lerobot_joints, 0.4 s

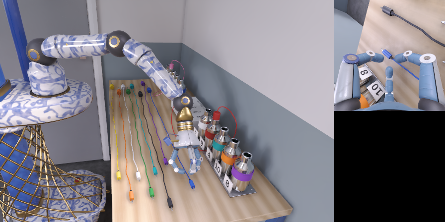R joints 22 74 -20 58 -27 37 -92, 560 -477 31, -4 -63 -78, 5 78 -63, 28, tips 0 -22 133, 19 11 132, -19 11 132. Torso joints 556. Base. Camera 320 -973 559, 25 85 -47, 97 -25 6
{"j1.pos": 22.3, "j2.pos": 73.5, "j3.pos": -20.4, "j4.pos": 58.0, "j5.pos": -27.4, "j6.pos": 37.0, "j7.pos": -91.6, "grip.pos": 20, "thumb_x.pos": 0.0, "thumb_y.pos": -22.2, "thumb_z.pos": 132.9, "index_x.pos": 18.9, "index_y.pos": 10.6, "index_z.pos": 132.4, "middle_x.pos": -18.9, "middle_y.pos": 10.7, "middle_z.pos": 132.3, "t1.pos": 556.2, "forward.pos": 0.0, "left.pos": 0.0, "turn_left.pos": 0.0}

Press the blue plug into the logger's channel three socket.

{"j1.pos": 23.8, "j2.pos": 75.5, "j3.pos": -19.6, "j4.pos": 56.4, "j5.pos": -28.4, "j6.pos": 34.3, "j7.pos": -94.0, "grip.pos": 19, "thumb_x.pos": 0.0, "thumb_y.pos": -22.2, "thumb_z.pos": 132.9, "index_x.pos": 19.1, "index_y.pos": 10.8, "index_z.pos": 132.6, "middle_x.pos": -18.8, "middle_y.pos": 10.5, "middle_z.pos": 132.6, "t1.pos": 556.2, "forward.pos": 0.0, "left.pos": 0.0, "turn_left.pos": 0.0}
